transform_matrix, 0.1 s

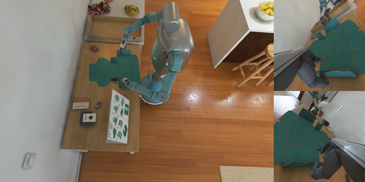R 426 -208 72, 6 9 -99, 57 81 10, 23, tips 18 21 105, 17 74 108, 6 44 74. L 434 203 72, 6 -9 -99, -54 83 -10, 22, tips 19 -22 105, 16 -74 107, 6 -44 74. Base. Camera 499 929 1544, -10 -40 -91, -99 12 6
right matrix: -0.818 0.572 0.059 0.426 0.575 0.814 0.085 -0.208 0.001 0.104 -0.995 0.072; gripper: 0.023; thumb: 0.018 0.021 0.105; index: 0.017 0.074 0.108; middle: 0.006 0.044 0.074
left matrix: -0.839 -0.541 0.057 0.434 -0.544 0.835 -0.087 0.203 0.000 -0.104 -0.995 0.072; gripper: 0.022; thumb: 0.019 -0.022 0.105; index: 0.016 -0.074 0.107; middle: 0.006 -0.044 0.074
base: 0.000 0.000 0.000

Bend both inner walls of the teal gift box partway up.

right matrix: -0.817 0.573 0.057 0.425 0.576 0.813 0.088 -0.220 0.004 0.105 -0.994 0.066; thumb: 0.020 0.021 0.105; index: 0.017 0.073 0.108
left matrix: -0.838 -0.542 0.055 0.433 -0.545 0.834 -0.090 0.216 0.003 -0.105 -0.994 0.067; thumb: 0.020 -0.022 0.105; middle: 0.007 -0.044 0.074
